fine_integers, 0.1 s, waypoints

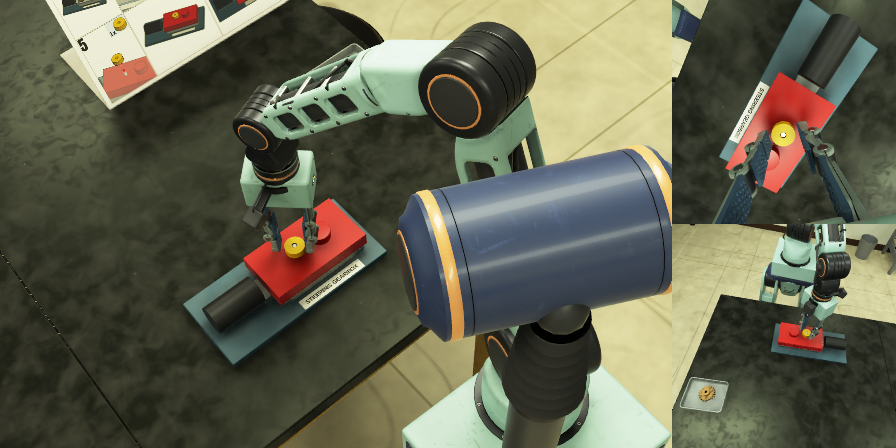R 445 101 100, 0 0 -100, 67 74 0, 39. Base. Camera -291 432 1295, 49 -27 -83, -59 -80 -9
44542,10051,9961,11220,29326,60,3907,0,0,0

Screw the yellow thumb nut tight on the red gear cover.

44558,10044,9926,4392,31095,57,3911,27,-47,0
